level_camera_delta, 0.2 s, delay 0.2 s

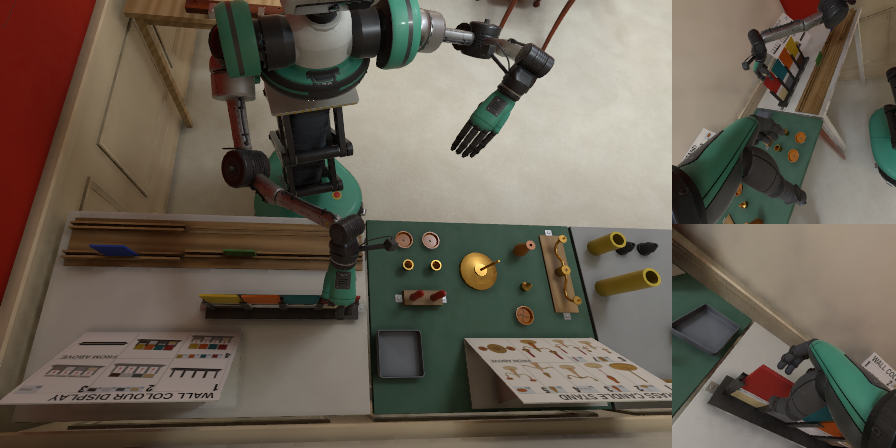R 109 906 142, -1 100 -6, -3 -6 -100, 41, tips 15 18 125, 24 75 126, 6 75 126, -10 41 61, -22 40 55. L 429 776 556, -1 100 0, 64 1 77, 90, tips 15 6 125, 21 -99 125, 4 -99 125, -12 -100 122, -28 -100 105. Base. Camera 1083, 10 93 35, 99 -10 0

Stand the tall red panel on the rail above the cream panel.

R471441549500500500519t500491500i500509500m500509500r500500504l500500505 L500500500500500500501t500500500i500500500m500500500r500500500l500500500 B500500500
